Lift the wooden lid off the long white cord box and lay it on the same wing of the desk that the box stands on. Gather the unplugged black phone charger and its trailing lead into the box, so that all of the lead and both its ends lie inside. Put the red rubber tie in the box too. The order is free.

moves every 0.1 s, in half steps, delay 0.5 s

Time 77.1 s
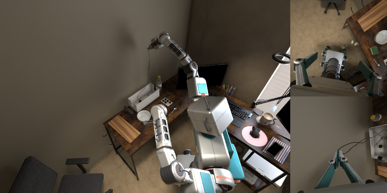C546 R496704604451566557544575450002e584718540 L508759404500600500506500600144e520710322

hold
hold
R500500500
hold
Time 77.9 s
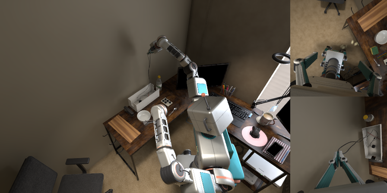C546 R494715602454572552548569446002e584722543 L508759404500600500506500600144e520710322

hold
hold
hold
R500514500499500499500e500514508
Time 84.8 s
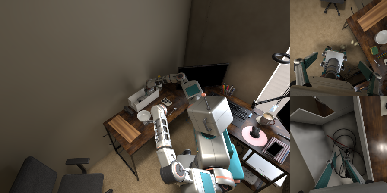C546 R481850592480594526559533426018e571760554 L508759404500600500506500600144e520710322

R500394492
R501376490
R501364490
R501362487
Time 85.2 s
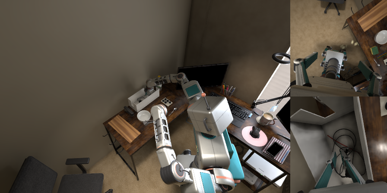C546 R481849592480594526559533426018e571759555 L508759404500600500506500600144e520710322

R500366489
R501378490
R501402493
R501430496e497480494
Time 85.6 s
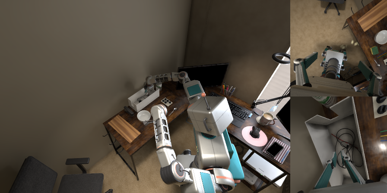C546 R481835591479594526558533426018e575756555 L508759404500600500506500600144e520710322

R500460497
hold
hold
hold
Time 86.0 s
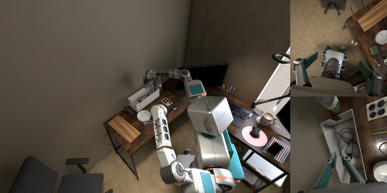C546 R481814589479594526559533426018e577750554 L508759404500600500506500600144e520710322

R500498500
hold
hold
hold
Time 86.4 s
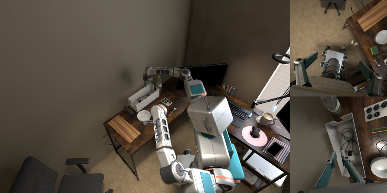C546 R481805589479594526559533426018e577748554 L508759404500600500506500600144e520710322

hold
hold
hold
hold
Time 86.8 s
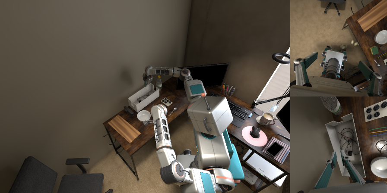C546 R481805589480594526559533426018e577748554 L508759404500600500506500600144e520710322

hold
hold
hold
hold
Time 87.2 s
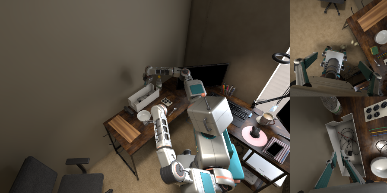C546 R481805589480594526559533426018e577748554 L508759404500600500506500600144e520710322

done
